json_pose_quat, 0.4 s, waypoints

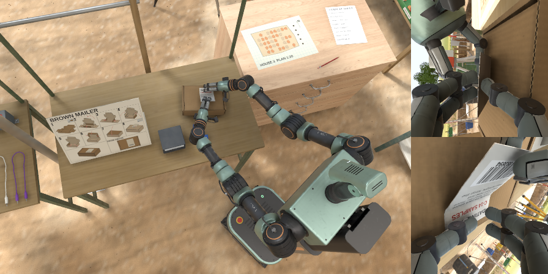R 787 -138 91, 64 43 -63, 27 65 71, 9, tips 0 -11 144, 12 15 146, -12 15 146. L 733 -80 110, 50 -82 -28, -22 20 -96, 3, tips 0 10 147, 12 -10 146, -12 -9 147. Base. Camera 294 483 1601, 19 -26 -95, -70 -71 6
{"right": {"position": [0.787, -0.138, 0.091], "rotation": [0.273, 0.262, 0.865, 0.330], "gripper": 0.009, "thumb": [0.000, -0.011, 0.144], "index": [0.012, 0.015, 0.146], "middle": [-0.012, 0.015, 0.146]}, "left": {"position": [0.733, -0.080, 0.110], "rotation": [0.140, -0.251, 0.761, -0.582], "gripper": 0.003, "thumb": [0.000, 0.010, 0.147], "index": [0.012, -0.010, 0.146], "middle": [-0.012, -0.009, 0.147]}, "base": [0.000, 0.000, 0.000]}

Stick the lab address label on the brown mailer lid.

{"right": {"position": [0.787, -0.138, 0.082], "rotation": [0.268, 0.263, 0.867, 0.328], "gripper": 0.030, "thumb": [0.000, -0.033, 0.149], "middle": [-0.012, 0.015, 0.147]}, "left": {"position": [0.735, -0.081, 0.115], "rotation": [0.139, -0.251, 0.761, -0.582], "gripper": 0.050, "thumb": [0.000, 0.039, 0.143], "index": [0.012, -0.032, 0.146], "middle": [-0.012, -0.030, 0.147]}}
